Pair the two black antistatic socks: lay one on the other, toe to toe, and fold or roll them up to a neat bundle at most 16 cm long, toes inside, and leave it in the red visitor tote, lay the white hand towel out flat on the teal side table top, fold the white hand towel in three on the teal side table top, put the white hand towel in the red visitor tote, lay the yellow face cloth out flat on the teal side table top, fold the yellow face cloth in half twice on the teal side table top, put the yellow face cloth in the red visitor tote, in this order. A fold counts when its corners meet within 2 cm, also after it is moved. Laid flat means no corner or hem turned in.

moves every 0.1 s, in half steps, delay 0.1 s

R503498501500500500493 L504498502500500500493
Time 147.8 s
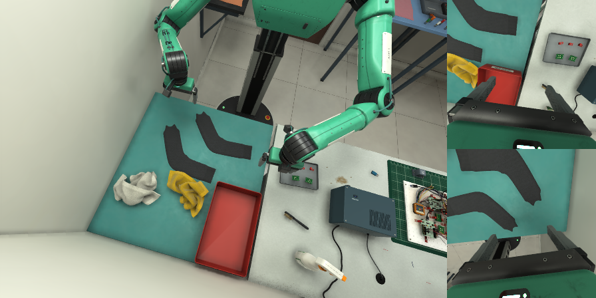C568 R475697384501600500402501519110e452673469 L571684305500600501598500480110e650639354

R506498494501502502500e497496483 L504498500
R511498479503506501475e491488466 L507498496497498499475
R521498454506512501500e486480436 L511498491496494500500
R531498429508518502479e488472401 L516498483491490501479
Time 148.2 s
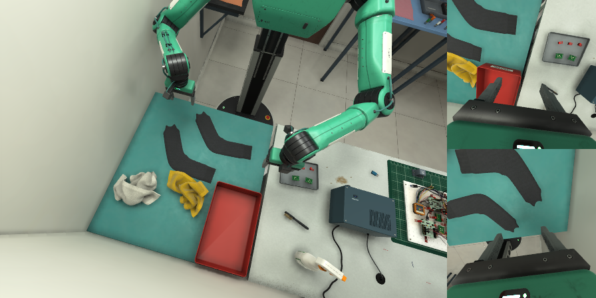C568 R476697381500600502402500522084e451672466 L571684304501600499598499481084e650638354

R537498411509524504500e495468383 L520498478491490501500
R540498405510526505480e506464376 L521498477491490501480
R540496405510524505500e512458379 L522498479491488501500
R537496408508524505493e518454385 L520498483490488499493
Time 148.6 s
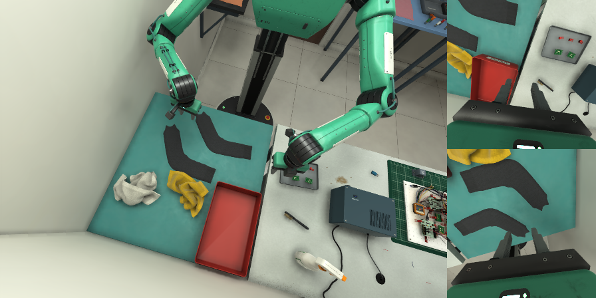C568 R485697359497599511409493540044e451663436 L575684299501600492600499490043e653638354

R532496426505520504500e516456408 L515496486491492501500
R523496450504514502500e513464433 L511496491494494501500
R513498475503508501500e507478462 L508498497
R505498492 L503498501
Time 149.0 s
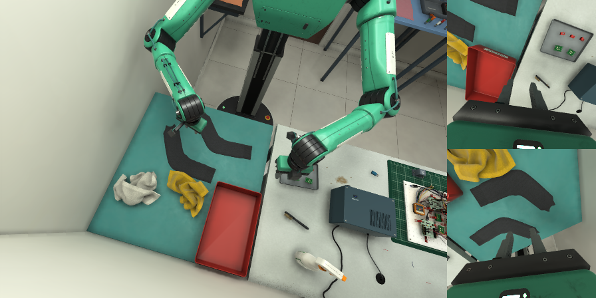C568 R489697347496599516414489550036e453657424 L577684296501599488600499495036e655638354

R501498502
hold
hold
hold
L504498502
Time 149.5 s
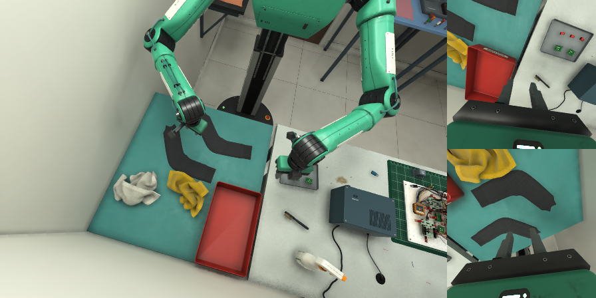C568 R489697346497599516414489550036e453656422 L577684296501599488600499495036e655638354

R504496502 L505496504
hold
hold
R502498503
hold
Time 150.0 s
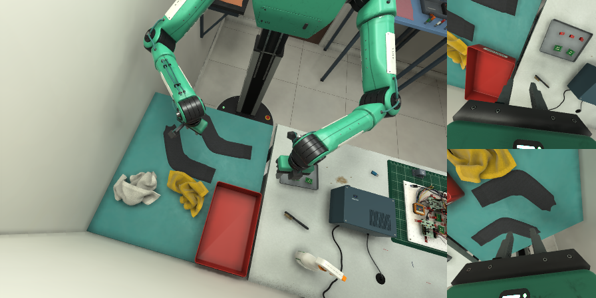C568 R490697346497599516414489550036e453656422 L578683296501599488600499495036e656638355

B500500499
B500503492
B499508479
L502498503 B499514464
B499519452
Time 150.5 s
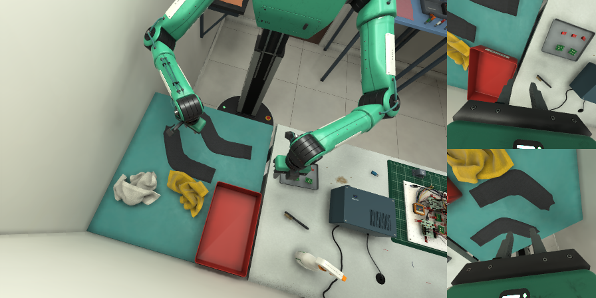C568 R486697350497599516416489553036e453656430 L572684296500599488600499491036e651638350

B499524442
B499527434
B499528428
B499529426
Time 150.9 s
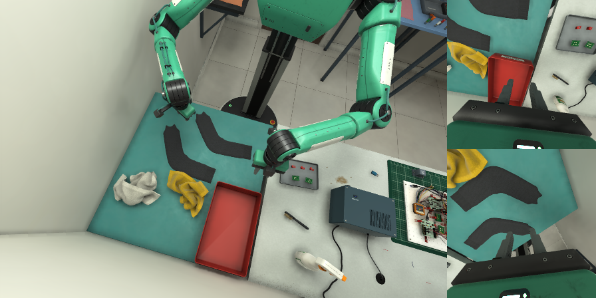C568 R476697368500599516427489568036e457656454 L551683300498599488596499473036e637638338

B499529426
B499528429
B499525435
B499521445
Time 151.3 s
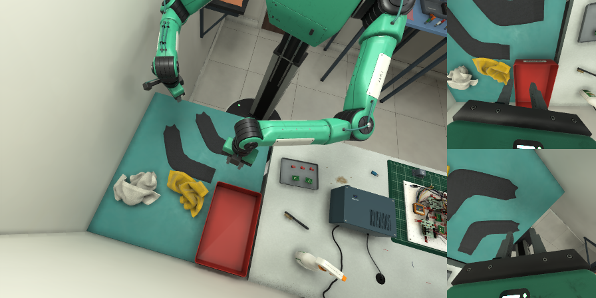C568 R467697392504599516444489582036e468656479 L525683309496599489588499453036e618638328

B499517456
B499512469
B499507483
hold
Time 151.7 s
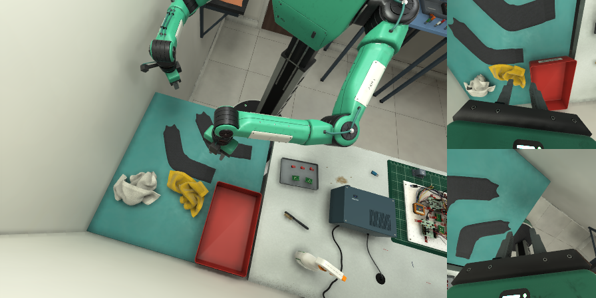C568 R465697405506599515453489588036e473656489 L513683316494599489582499443036e610638325

hold
hold
hold
R501506494498502501500 L503514501498498501500
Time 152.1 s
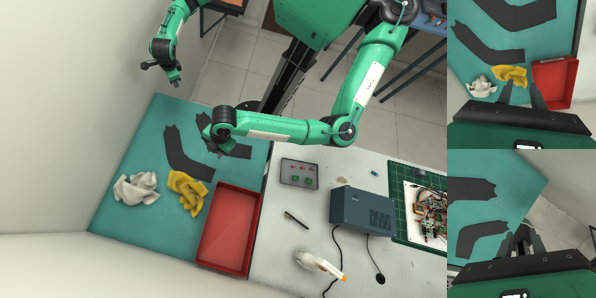C568 R465697406506599515454489588036e474656490 L512683317494599489582499443036e609638325

R499518487e497494488 L502534499497496502500
R493536478497504502500e494490483 L501562497495494503500
R487550468494508501500e502500477 L498584497494492506500
R486566459492510503500 L497594495494490506500
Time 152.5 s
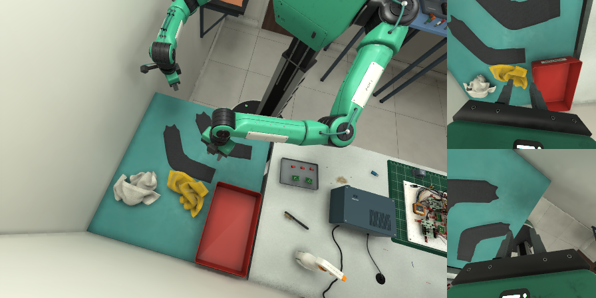C568 R463703403505599513456490590036e474655487 L512693316493599487584499446036e610644327

R484574451490512504500 L497594495493490504500
R483582447490512506500 L498590497493492504500
R482586445490512506500 L498586497492492505500
R481586446490512506500 L498588497492490505500
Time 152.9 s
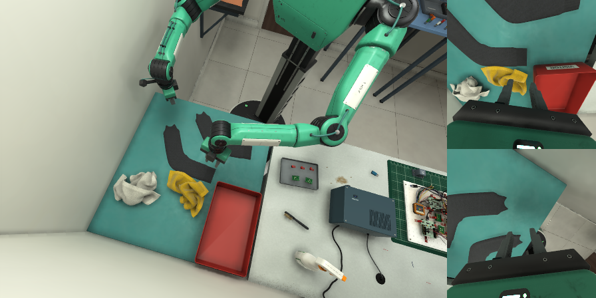C568 R459720392503600506465495593036e479661478 L510714315491598482588499452036e609651332

R481580451491514508500 L498592497493490504500e481538538
R484572458493514511500 L496594498493492504500e480540543
R485564465493512511500 L498590497492492505500
R490546476495510510500 L499568498493492504500
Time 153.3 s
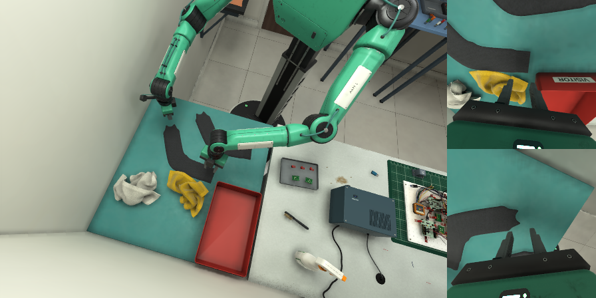C568 R455737382498600501474498597036e485665468 L509734314489596476591499458036e605659339

R493528485495506508500 L500542500495496503500
R499512494 L501518502
hold
hold
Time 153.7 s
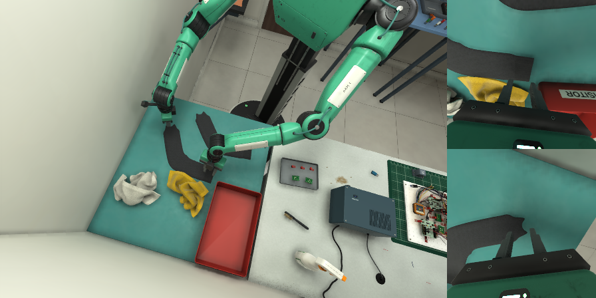C568 R453743379494600499478500598036e487666466 L509743314489595472592500461036e604661342

hold
hold
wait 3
R503508498 L502508496501498502500
R504522495 L505520492
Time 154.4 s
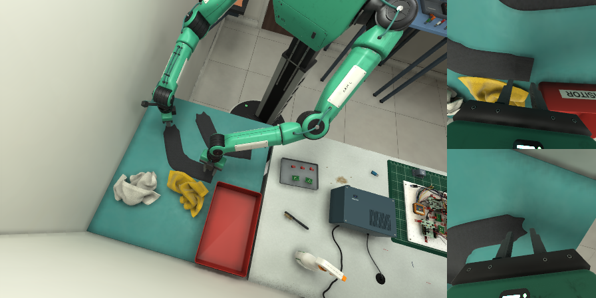C568 R453744379494600499478500597036e487666465 L509744313488595473592500461036e603661342

R506538491 L507536489500498500500
R507548489 L508548486500498500500
R506546491 L508546490500498500500
R504534495 L506534494
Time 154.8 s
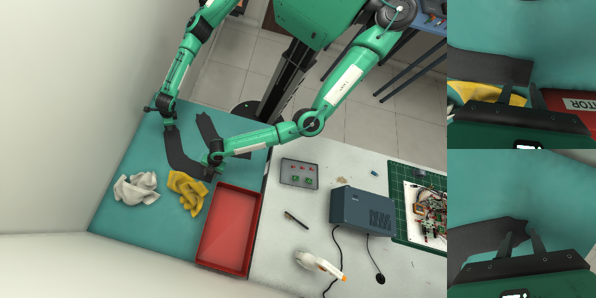C568 R454753376494600499478500597036e492667459 L510753311489596473593500462036e600662347

R503520498 L503520498
R503508501 L504510500
R503502501
hold
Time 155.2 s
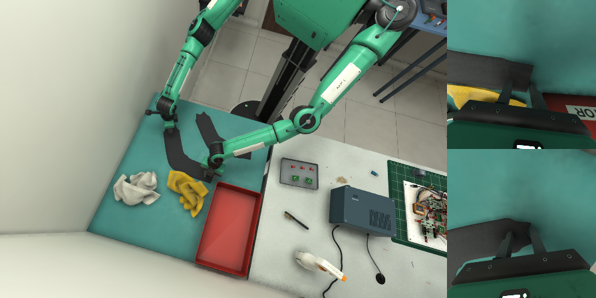C568 R454756376494600498478500597036e493667457 L509755310488595473593501462036e598663348

hold
R502502496500500500491 L502506503499500498490
R503502493500500500482 L499506506499500498482
R505502492 L496506505
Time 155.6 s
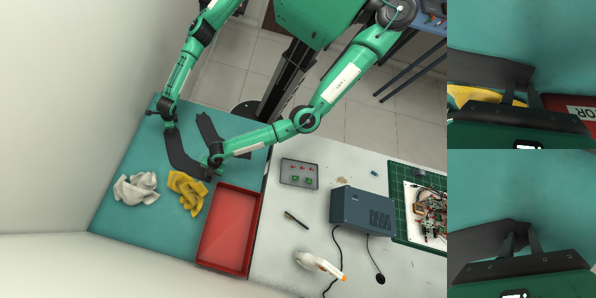C568 R454757375494600498478501597019e493667456 L509755311488595472593501462019e597663349

R503502493501500502491 L496504505502500499491
R503502493 L494506506
R503502493500500500495 L496506505499498498495
R505502492 L494504506
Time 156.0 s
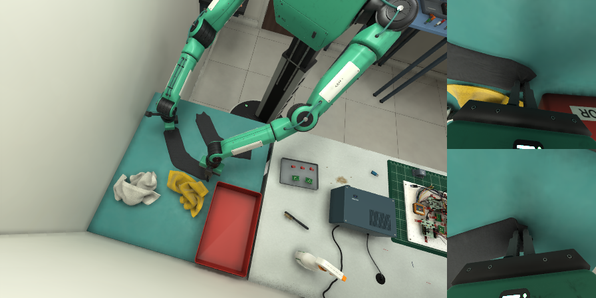C568 R455756374494600498478500597003e494667454 L507755311488595473593501462003e595662350

R505504492 L496506505
hold
hold
R504502502501500502490
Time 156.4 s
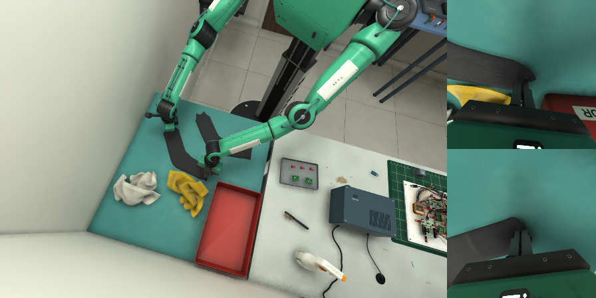C568 R455756372494600498478501597003e495666452 L506755311489595472593500463003e592661352

hold
R501504502
hold
hold
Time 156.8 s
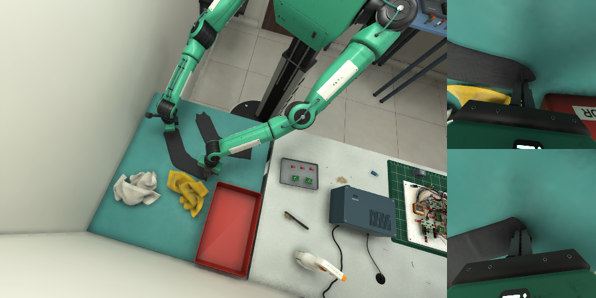C568 R455756372493600498478500597002e495666451 L506755311489595472593500463003e592661352

R506486506500498500500 L507488507
R510464508 L512468509
R516432511500498500500 L522436512503498501490
R525408513 L533410519e568494446
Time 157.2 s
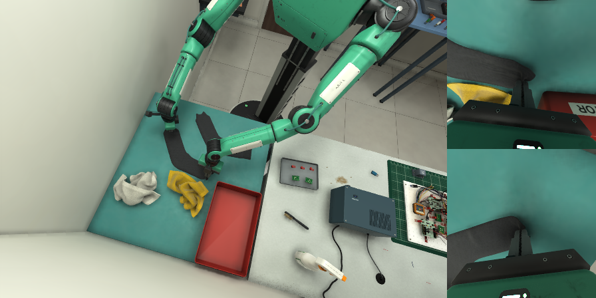C568 R456752373493600498477500597002e493667455 L507751312489595472593500463003e596662348

R539410521502494499500 L554414530506496499500
R555430524502490496500 L571432538512492497500
R568458526502488496500 L590458546518490496500
R576476528503488493500 L605476552522488493500
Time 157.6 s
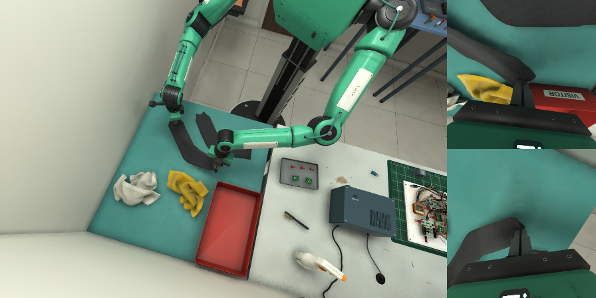C568 R467734378494600498471500596002e488668470 L522734320491597479595502468002e619661335

R583484531503486493500e500512533 L613484557524488492500
R582486534501486494500 L614486559524488492500
R576498535502488496500 L604498558522488493500e583514498
R567512536502490496500 L590512554517490494500e570516506
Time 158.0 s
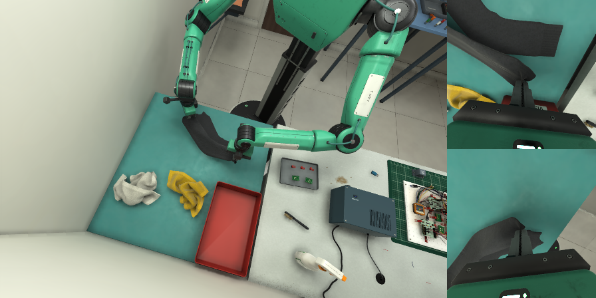C568 R484732384498600500462500592002e488671478 L545732332497600495597502476002e640663331

R553536536 L567536550511494495500e548520513
R539556540501496497500 L546554544505498497500e529524517
R529564539 L533562541
R524564535500500500500 L525562536
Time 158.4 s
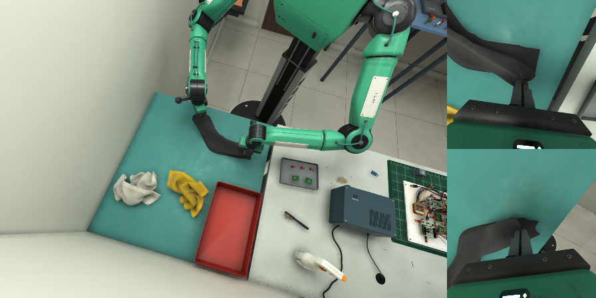C568 R493743392500600500459500591002e492676485 L556743342500600500598500479002e648668334

R520558528 L521558530
R515548521 L515548521
R509530511 L508532514
R505518504 L503516505
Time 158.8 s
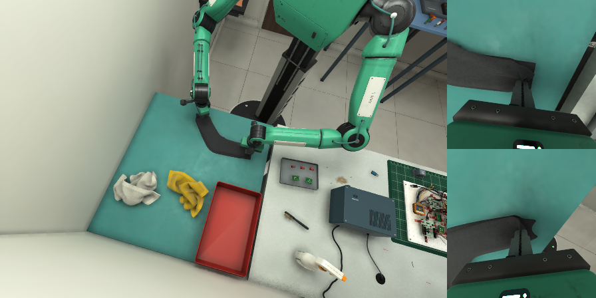C568 R497753397500600500459500591002e495679488 L559753346500600500598500479002e649672338

R501506502 L501506502
hold
hold
hold
hold
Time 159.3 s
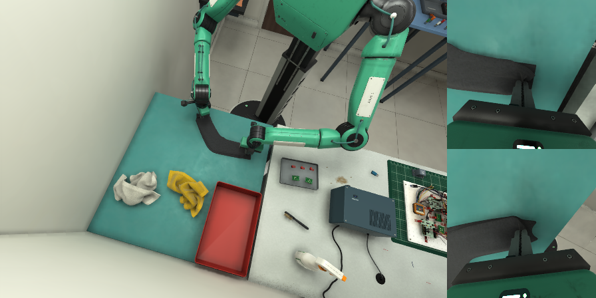C568 R497754397500600500459500591002e495679488 L559754346500600500598500479002e649672338

hold
R498500501 L501500502
L500502500
R499498503
hold
R501498502
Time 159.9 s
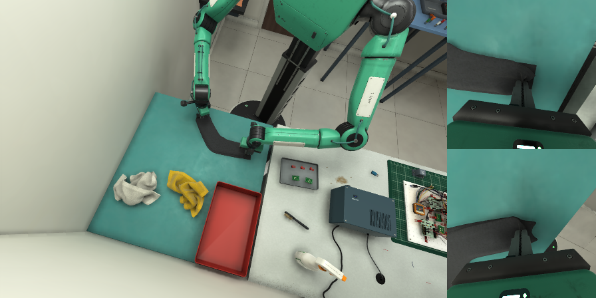C568 R496754397500600500459500591002e495679488 L559754346500600500598500479002e649672338

hold
R501498502500500500534 L501498502500500500533
R501496502
L501496502
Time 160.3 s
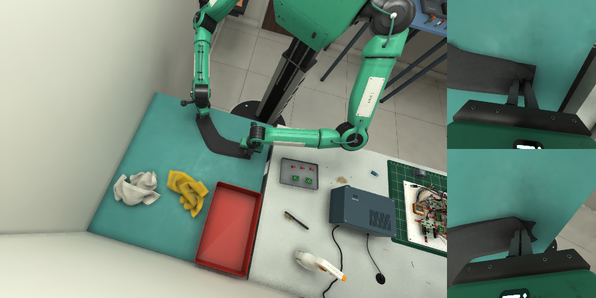C568 R496754397500600500459500591023e495679488 L559754346500600500598500479034e649672338

R501496502
R501496502 L501496502
hold
hold
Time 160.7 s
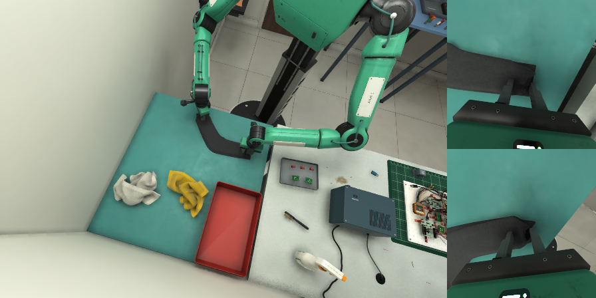C568 R496754397500600500459500591036e495679488 L559754346500600500598500479035e649672338

R499500506 L509498499
R495498515 L518498498
R491488524 L527488498
R492476529500498500500 L532474494502500499500
R494462525498498501500 L541452486502498499500
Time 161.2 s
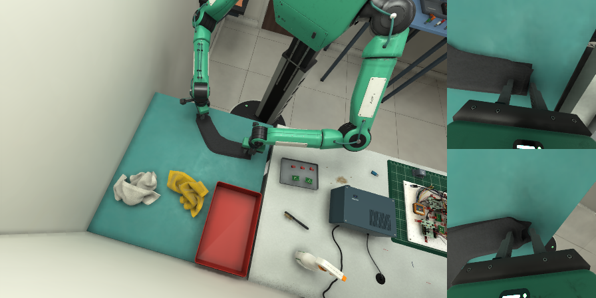C568 R495753399500600500459500591036e494678491 L562753346500600500598500479035e652671337

R496454517497498502500e479482520 L547434478504494500500
R498464508496500505500 L560430467507492500500
R500480500496500505503 L571436458509490499500
R504492495494498506500 L577442454509488499500e575454484
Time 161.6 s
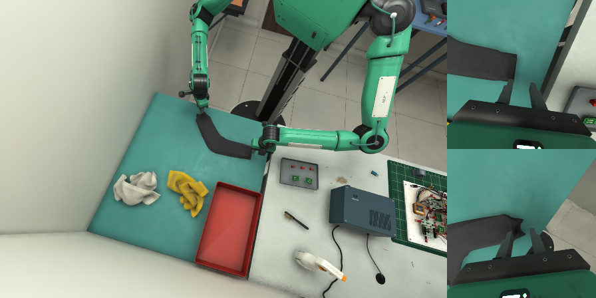C568 R493745403498600498458501591036e491675496 L572741341500600503598501482035e664663332

R503494493491498508500 L573448455509488499500
R505494492487498513500 L559460466506490499500
R505494490483498518500 L537470477504494500500
R504494491483498518500 L518486491
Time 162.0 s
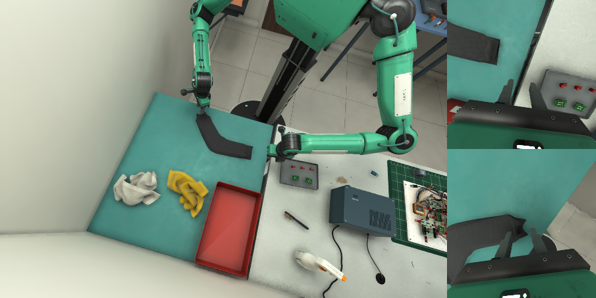C568 R494743401490599490457505590039e492676499 L588729331500600509600501491035e680652329

R503494493485498514500 L506494499
R502496496
hold
hold
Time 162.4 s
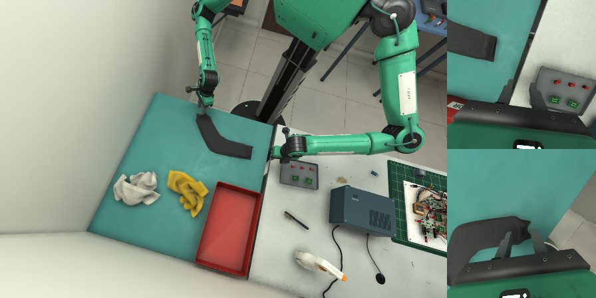C568 R495743399482597482455509589039e492677501 L590728330500599510600501492035e681651329

L501500502500498500500
hold
hold
hold
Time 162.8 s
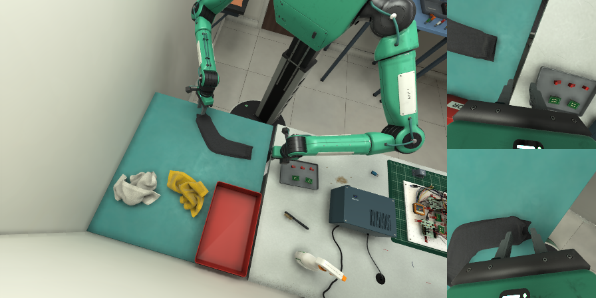C568 R495743399482597482455509589039e492677501 L590728330500599510600501493035e681651329

hold
L499498503
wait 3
R501510502498500501503
R500522500498502501505
R497538499
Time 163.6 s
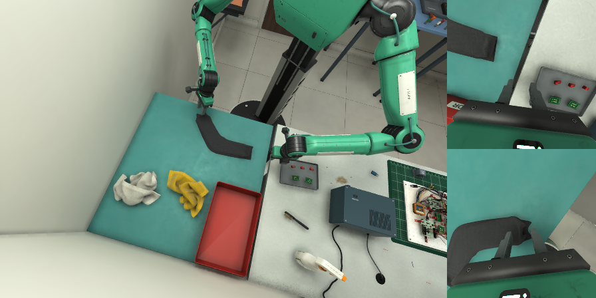C568 R495744399482597481455509589044e493677501 L590728330500599510600501492035e681652329

R496548498
R499548498
R500536500
R499522503
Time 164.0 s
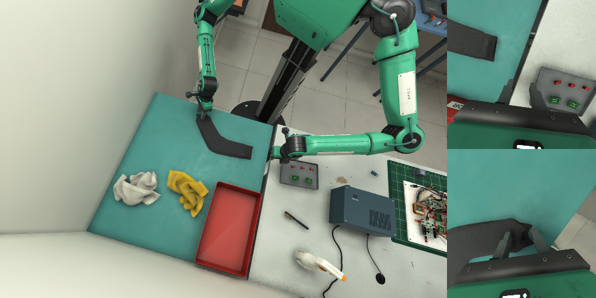C568 R494753398482597481456509589044e496680499 L590728330500599510600501492035e681652329

R499510503
hold
hold
L499498503
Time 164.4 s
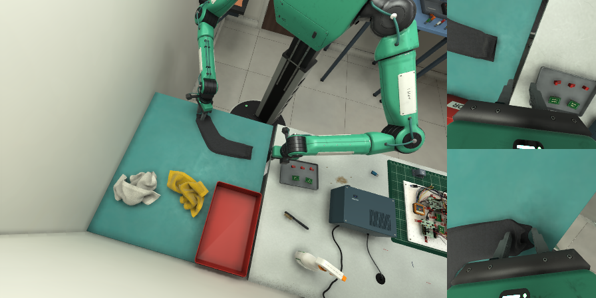C568 R494756398481596481456509589044e497680499 L590728330500599510600501492035e681651329

hold
R501504502500500500489
R502504499e496498490
R505502492497500499482
R505502490
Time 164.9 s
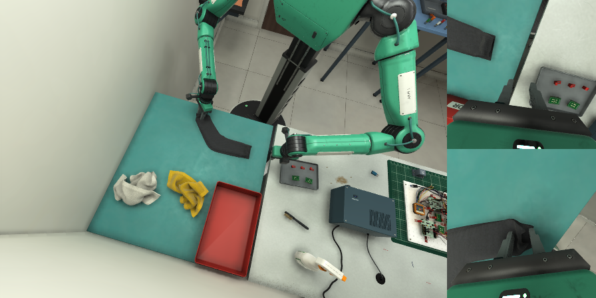C568 R494756398481596481456509589024e496680498 L590728330500599510600501492035e681652329

R506502491500500500490
R506502491500500500490
R506502494501500502494
R506502494500500500494
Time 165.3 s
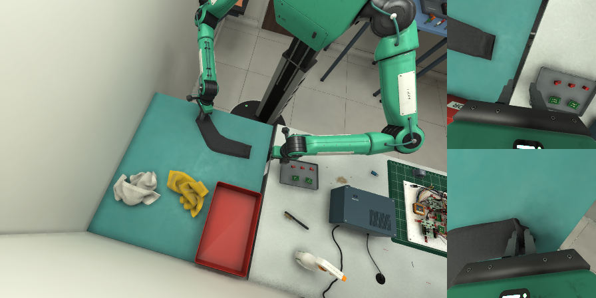C568 R495756395481596481456509589006e497681496 L590728330500599510600501492035e681652329

R504502495502500499500
R503502498
hold
R503502501
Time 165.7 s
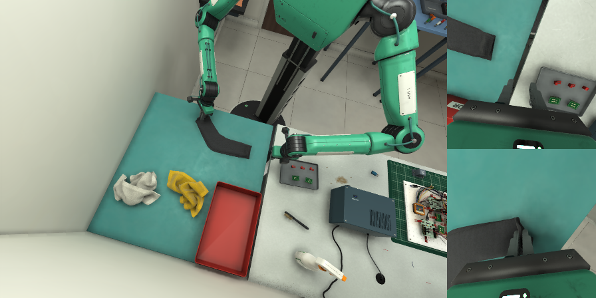C568 R496756394481596482456509589006e497681495 L590728330500599510600501492035e681652329

hold
R503500501
R506488499500498500500
R514472492500494500500
R526448477501488502500
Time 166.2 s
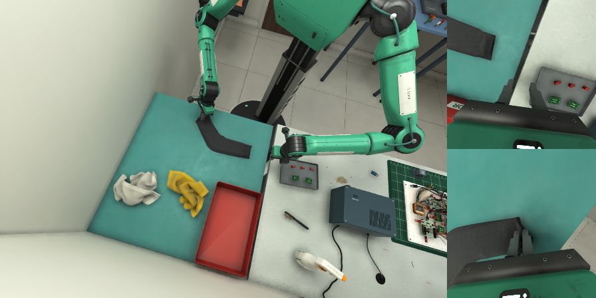C568 R497753393482597481454508588006e497681494 L590728330500599510600501492035e681652329

R539428464501484502500
R553426453503478501500e490488450
R561434443504472502500
R569450436504468502500
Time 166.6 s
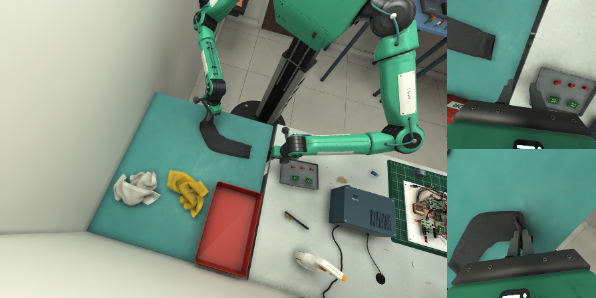C568 R508738383483597480440506580006e495679484 L590728330500599510600501493035e681651329

R573466431504468502500
R576486429504466502500
R574504430502466503500e528496417
R574524433501468502500e534496422
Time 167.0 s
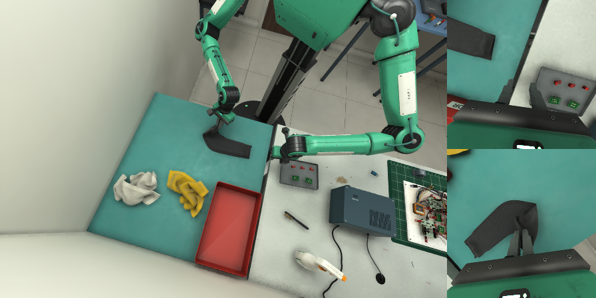C568 R524735367486597479422503563006e500678467 L590728330500599510600501492035e681651329

R568538439501470502500e542500427
R559544447501474502500e542502439
R548542456501478502500
R538540467501482502500
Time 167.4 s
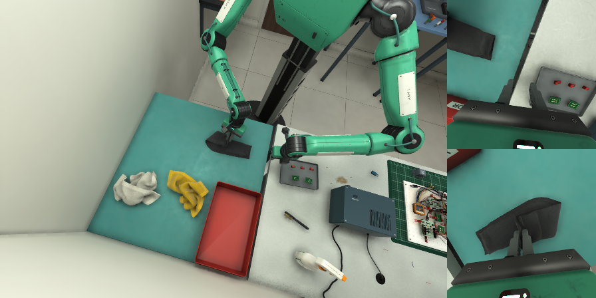C568 R537744355489597478411500546006e509678454 L590728330500599510600501492035e681652329

R529536475498486501500
R520526483498490501500
R514514492500494500500
R508506497
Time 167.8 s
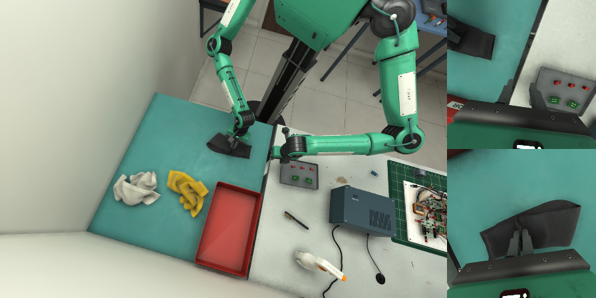C568 R541750351490597477408499539006e514679449 L590728330500599510600501492035e681652329

hold
R499498503
hold
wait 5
R499498503500500500539
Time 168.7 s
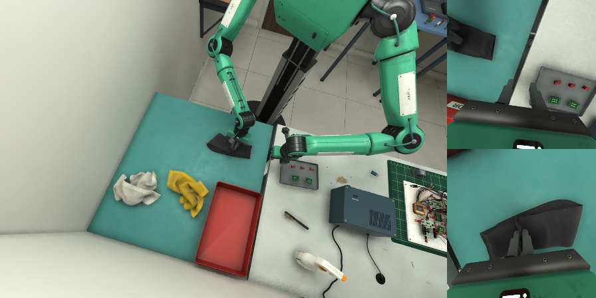C568 R542751350490597477408500539006e515679449 L590728330500599510600501492035e681652329

R499496503
R499494503
hold
hold
